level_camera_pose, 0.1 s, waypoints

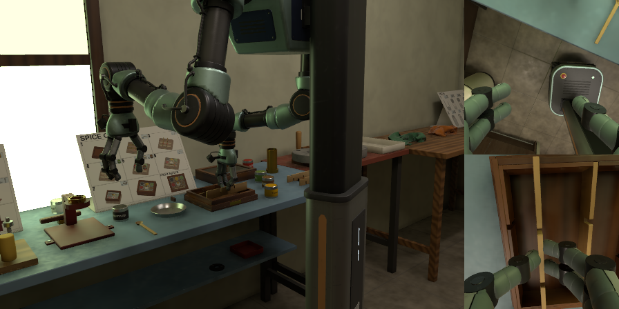R -31 423 1488, -3 100 5, -61 -6 79, 0, tips 0 -8 144, 12 7 146, -12 7 146. L -275 242 1029, 0 100 0, 55 0 84, 65, tips 0 42 146, 12 -41 147, -12 -41 147. Base. Camera 486, -1 20 98, 100 3 0
R492606622497600505439494579000t500500500i500500500m500500500 L431561507500600500555500584065t500500500i500500500m500500500 B500500500

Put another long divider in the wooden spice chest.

R492606622497600505440494579000t500528482i500475485m500476486 L431561507500600500555500584066t500501500 B500500501
